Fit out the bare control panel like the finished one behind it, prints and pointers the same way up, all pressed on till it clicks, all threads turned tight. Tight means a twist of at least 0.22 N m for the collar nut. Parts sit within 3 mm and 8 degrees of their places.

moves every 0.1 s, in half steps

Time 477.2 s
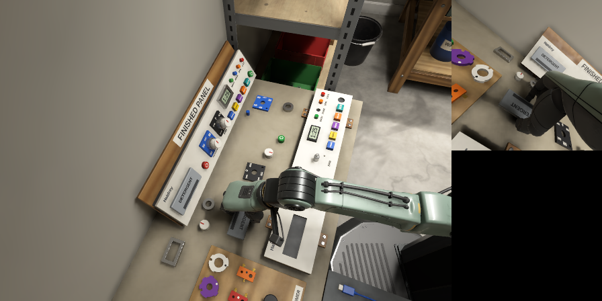C559 R488693311500600500407500536028t520523649i520587650m508552586r487549577e602642288

Rt501517497i502484497m500500496r500500496
R500496500m500500496r500500497
R500490500t501516497m500500496r500500497
R500482500500508500500m500500496r500500497
R500478500500518500500
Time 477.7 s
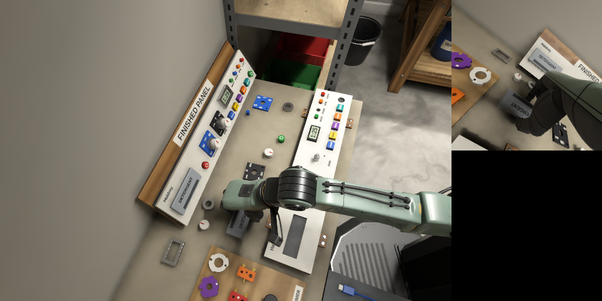C559 R488690311500600500408500540027t520524648i520587650m508552580r487549572e602642288

R500482500500528500500m500500496r500501497
R500488500500538500500
R500494500500544500500m500501497r500501497
R500496500502546499500
R499498498502550499500m500501499r500501498
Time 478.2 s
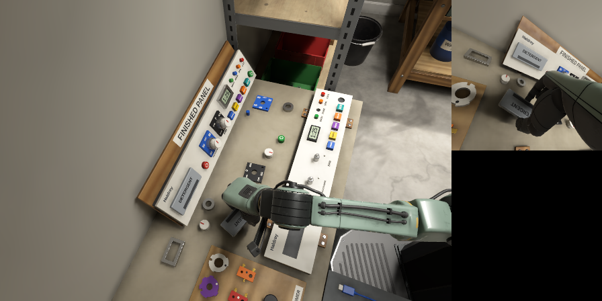C559 R488687311500600500431500572028t520524648i520587650m508553576r487550568e598641287

R499500498500552500500
R499500498500554500500
R500500500500556500500
R500500500500550500500
R499504498501542497500
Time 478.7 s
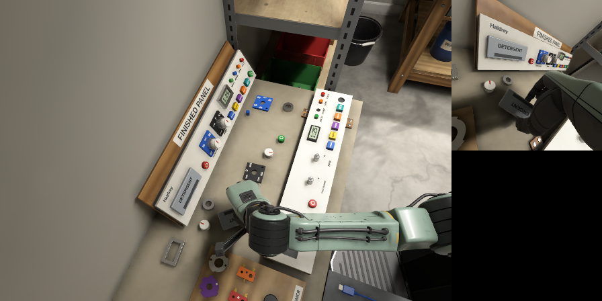C559 R488688310499600500470500595028t520524648i520587650m508554576r487551567e588639285

R500512500501532497500
R500516500500518500500
R500514500500508500500
R500510500
R500508500
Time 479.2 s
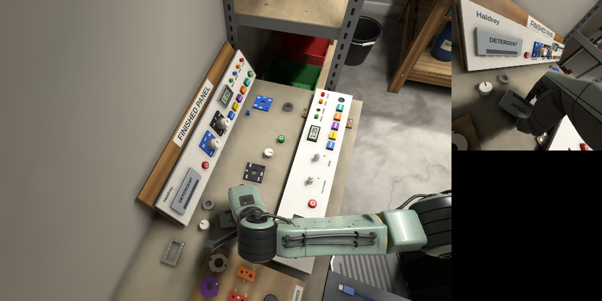C559 R488691310500600500487500599028t520524648i520587650m508554576r487551567e582637284

R500508500
hold
R500502500
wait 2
R500500500
hold
Rt501512498i501488498r500501500
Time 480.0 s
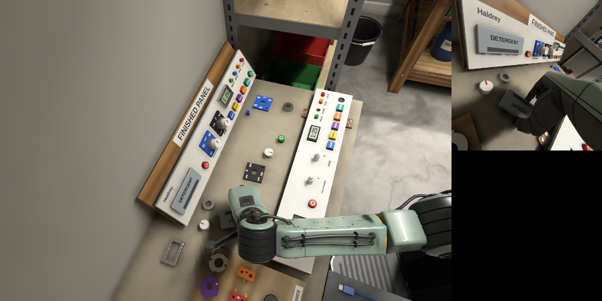C559 R488693310500600500487500599028t520524648i520587650m508554576r487551567e582637284

Rt500504500i500496500
Rt500499500i500501500r500499500
Rr500499500
Rt500499500
Ri500501500
Rt500497500i500503500
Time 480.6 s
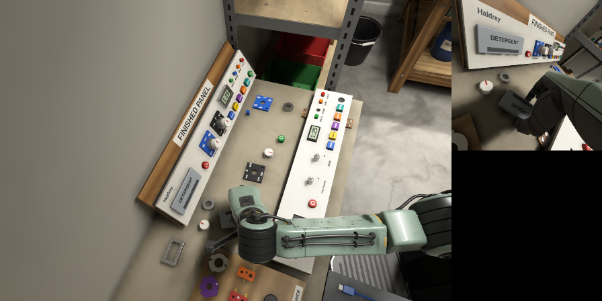C559 R488693310500600500487500599031t519521649i520589650m508554576r487550567e582637284

Rt500496500i500505500
Rt500497500m500500501r500500501
Rt500499500i500502500m500499506r500499506
Rm500498509r500499508
Rm500498509
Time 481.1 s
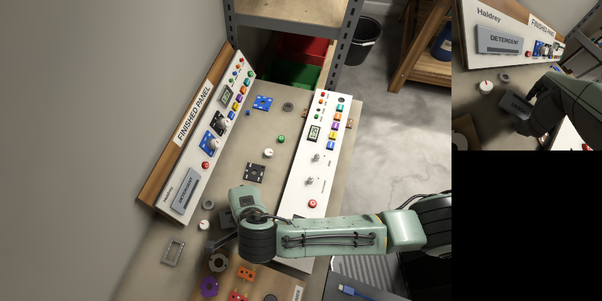C559 R488693310500600500487500599036t519518649i520594650m508552582r487549573e582637284

R500498500m500500507r500499506
R500496500
R500494500m500501503r500499503
R500492500
R500486500500498500500t500499500i500501500r500500501
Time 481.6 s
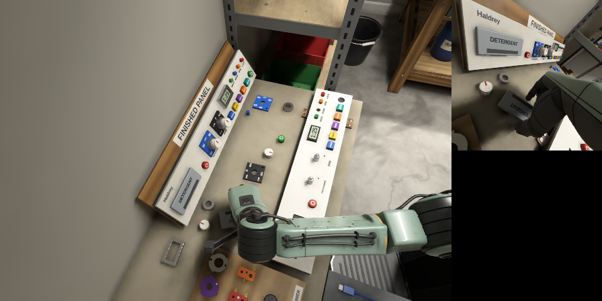C559 R488691310500600500487500599036t519518649i520594650m508552589r487548579e582637284

R500476500499492498500
R500470500501484497500
R500474500502468496500
R500484500501452494500
R499492498503444493500
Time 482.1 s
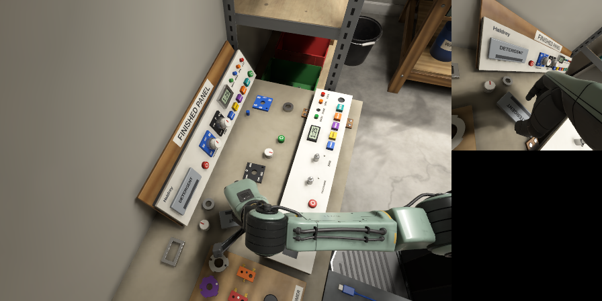C559 R488685310503600501463500593037t519518649i520595650m508552590r487548580e587639285

R499498498505442492500
R499500498503442493500
R499500498504444495500
R500500500505446497500
R502500499505446497500
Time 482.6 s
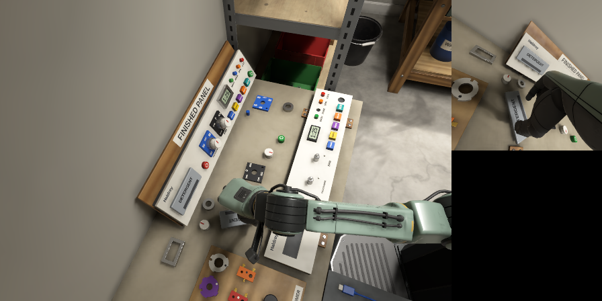C559 R488685310507599509419500559037t519518649i520595650m508552590r487548580e596641287

R502502499505448497500
R499500498506450498500
R501500497506452498500
R502500499506454498500
R502500499504454500500
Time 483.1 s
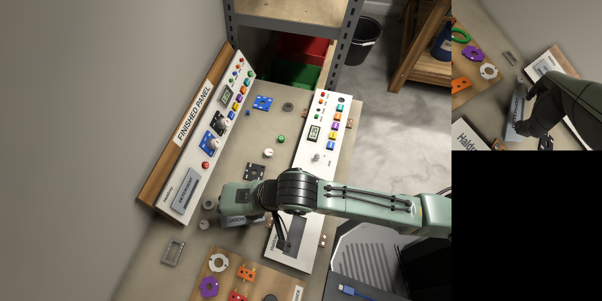C559 R488685310503598517401500515037t519518649i520595650m508552590r487548580e601642288

R502500499504454500500
R502500499506454501500
R503502501506454501500
R503502501506454501500
R503500501506454501500
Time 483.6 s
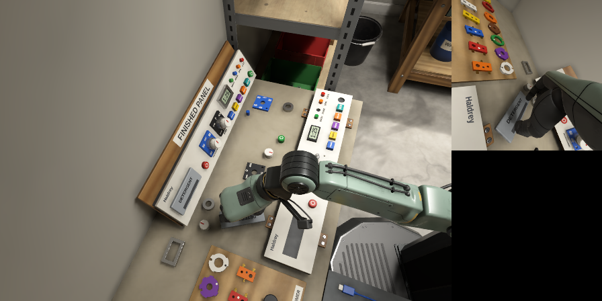C559 R488685310493597522405500470037t519518649i520595650m508552590r487548580e601642290

R504500500506454501500
R503500501507452503500
R503500501505452504500
R503502501505450504500
R503502501505448504500
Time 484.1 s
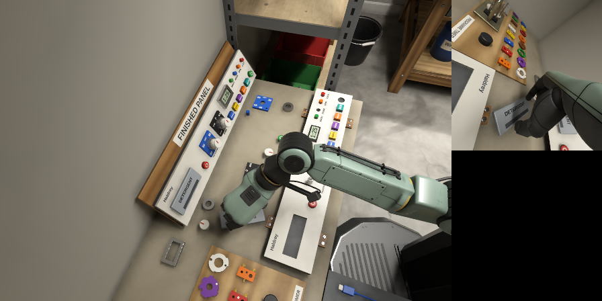C559 R488685310479596521428500430037t519518649i520595650m508552590r487548580e598641293

R502500503505446504500
R502500503503444505500
R502500503503442505500
R503502505503442505500
R503502505502442506500
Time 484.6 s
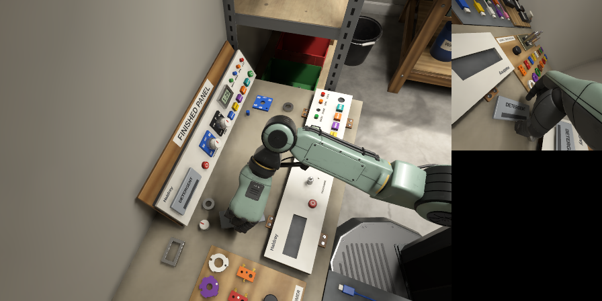C559 R488685310465593509475500403037t519518649i520595650m508552590r487548580e589638299

R502502503499446506500
R500504504500454504500
R499510503500468504500
R500514500499480503500
R502512499500490500500
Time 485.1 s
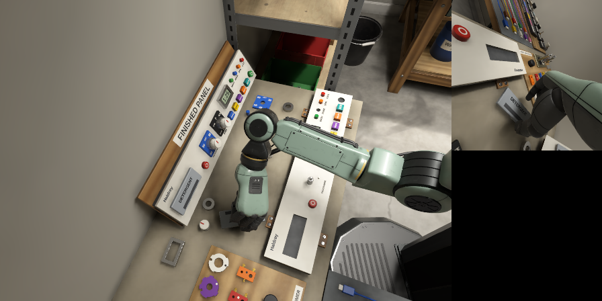C559 R488687310459591494513500401037t519518649i520595650m508552590r487548580e580634305

R500508500
R500506500
hold
hold
hold
R501512502
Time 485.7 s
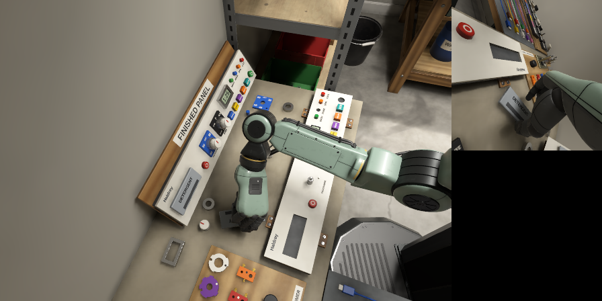C559 R488688310459591494514500401037t519518649i520595650m508552590r487548580e579634305

R501524502
R500522500
R500514500t500502500i500498500
Rt500505500i500495500
Ri500495500
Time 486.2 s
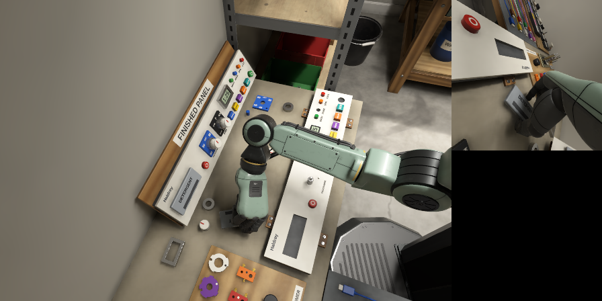C559 R488693311460591494514500401034t519519649i520593650m508552590r487548580e579634305

Rt500504500i500495500
Rt500504500i500495500
hold
Ri500496499
Rt501508498i501491498m500500497r500500497
Rt502514497i502485497m500500496r500500496
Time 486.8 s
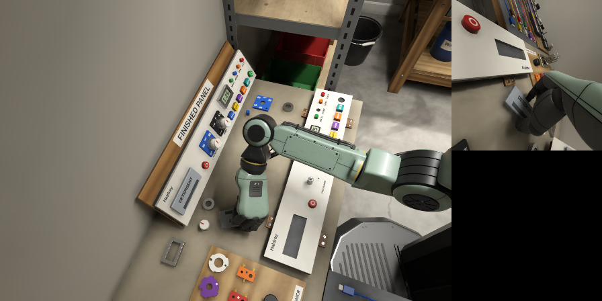C559 R489693311459591494514500401029t519523649i520588650m508552589r487548579e579634305

Rt502515497
Rt501516497i502485497m500500496r500500496
R500496500m500500496
R500490500500502500500m500500496r500500497
R503472498500506500500m500500496r500501497
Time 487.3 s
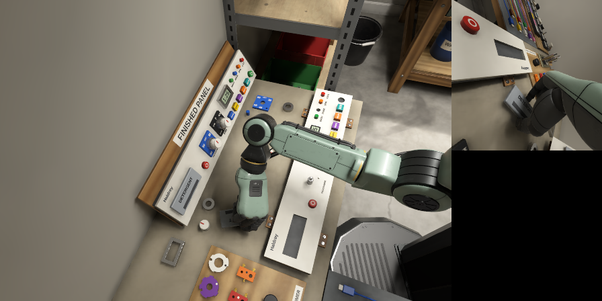C559 R489692311459591494514500401027t520524648i520588650m508553582r487548573e579634305

R507456496500512500500
R515456490500528500500m500500496r500501497
R525466484500544500500
R532478480500554500500m500501497r500501498
R534490479500558500500
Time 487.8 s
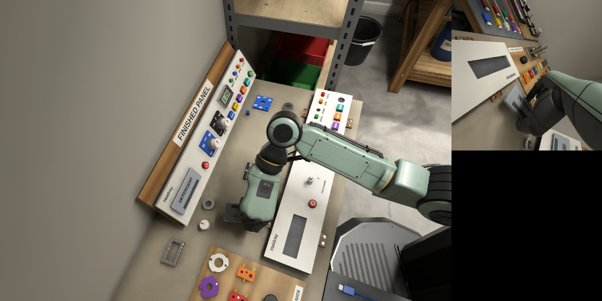C559 R493682309460591505487500401027t520524648i520588650m508553577r487550569e594640297

R534498479500560500500m500501499r499501498
R532500480500560500500
R529500479501556502500
R528500480501552502500
R525498484499548503500
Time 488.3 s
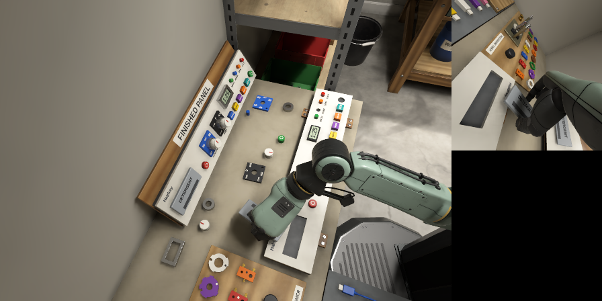C559 R503682303471592528432501426028t520524648i520588650m508554576r486551567e617643286

R522498486499546503500
R520500487500542500500
R520500487500538500500
R520500487500538500500
R519498488500538500500
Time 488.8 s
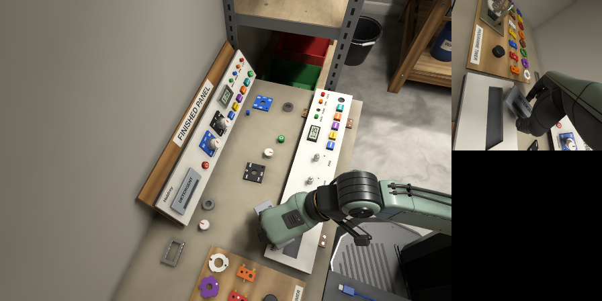C559 R509681300484591537409500459028t520524648i520588650m508554576r486551567e628643284

R519500488500536500500
R517500489500536500500
R517500489500538500500
R519500488500540500500
R520500487500542500500
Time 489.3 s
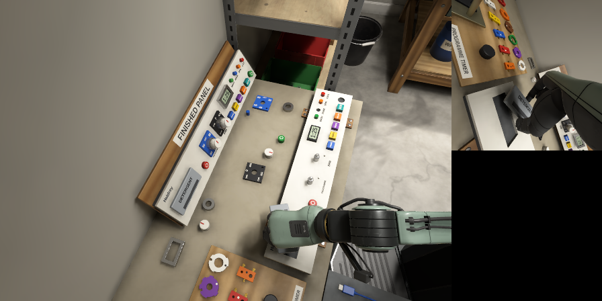C559 R515681297498591540400500495028t520524648i520588650m508554576r486551567e631642286

R521500489500544500500
R521500489500546500500
R519500488500542500500
R514506491500532500500
R510512496501520497500
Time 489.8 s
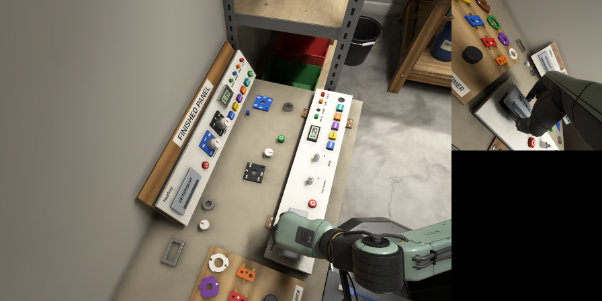C559 R521682294513591538406499534028t520524648i520588650m508554576r486551567e626643288

R505512497501510497500
R502510499
hold
hold
hold
R500502500
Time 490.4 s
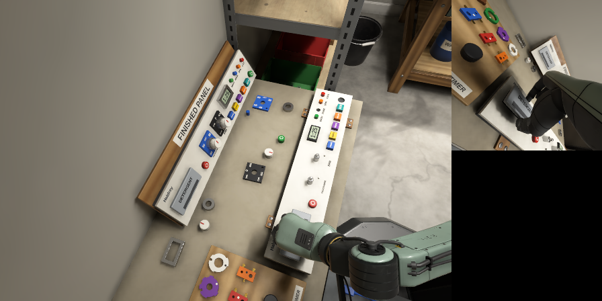C559 R522684294515591538407500538028t520524648i520588650m508554576r486551567e625643287

R500504500
R500504500
R500504500
R500504500
R500504500
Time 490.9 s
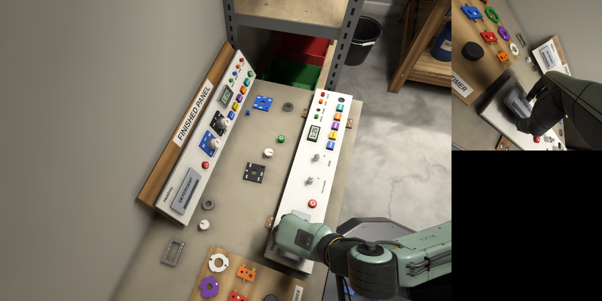C559 R522685294516591538407500538028t520524648i520588650m508554576r486551567e625643287

R500504500
R500504500
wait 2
R500500500
hold
Rt500511498i501488498r500501500
Rt500504500i500496500r500501500
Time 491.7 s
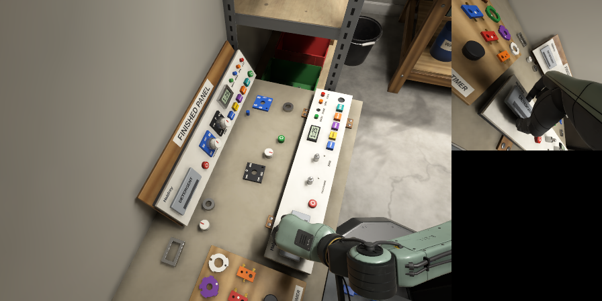C559 R522686294515591538407500538028t520524648i520588650m508554576r486551567e625643287

Rt500499500i500501500r500499500
Rr500499500
Rt500499500i500501500
hold
Rt500497500i500503500
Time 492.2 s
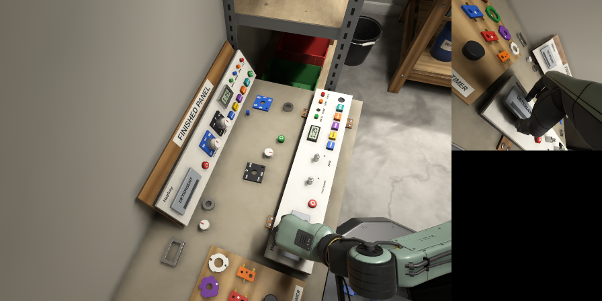C559 R522686294515591538407500538031t520522648i520590650m508554576r486551567e625643287

Rt500497500
Rm500500501r500500501
Ri500501500m500499506r500499506
Ri500501500m500500507r501498509
Rm500500507r501498509
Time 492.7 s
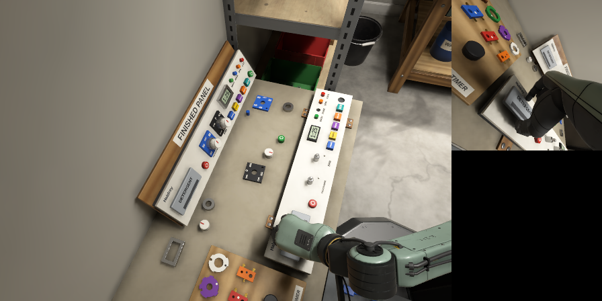C559 R522686294515591538407500538035t519519648i520593650m508553582r486549574e625643287

Rm500500507r500499506
R500498500m500499506
R500494500r500500502
R500490500m500500502
R496488500498500501500t500501500i500499500
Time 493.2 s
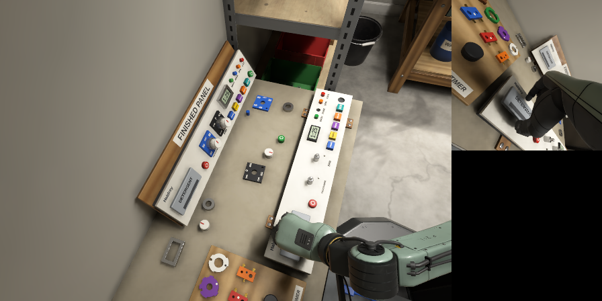C559 R522684294515591538407500538035t519519648i520593650m508553589r487548579e625643287

R480484498497500502500t500504500i500496500
R458482498494500502500t500501500i500499500
R427490497490498504500t500504500i500496500
R400496495487498506500t500499500i500501500
R385498495484498505500
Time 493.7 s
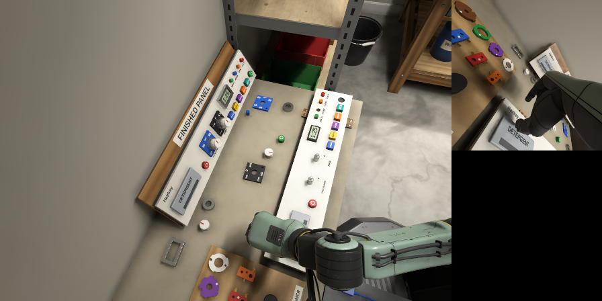C559 R503682293512595530407500537031t520521649i520591650m508553589r487548579e612643284

R381498495483498506500
R380498493484498508500
R381498492484498508500
R383498494482498509500
R381500495483498511500
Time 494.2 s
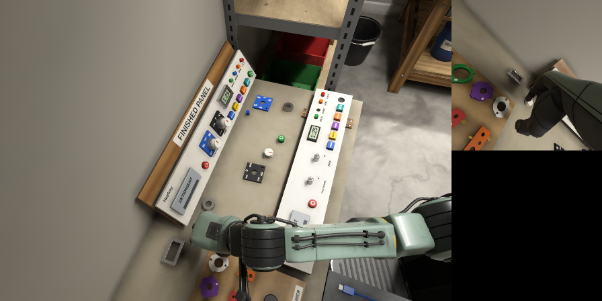C559 R470682290507599514406501535033t519520648i520592650m508553589r487548579e583637283

R383502494485498510500
R387504493484498508500
R400510495484498508500
R417518496488498507500
R447526495492498505500
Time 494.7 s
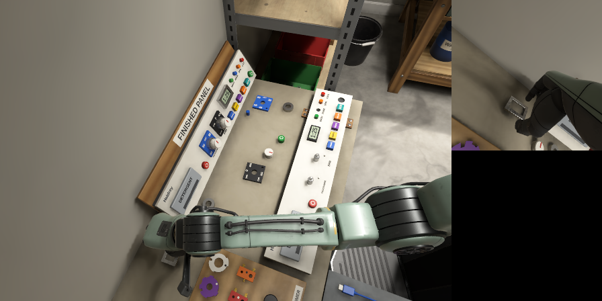C559 R442685289502600501406501533033t519520648i520592650m508553589r487548579e559624284

R475530497
R492526498498500504500
R499514498
hold
R500502500
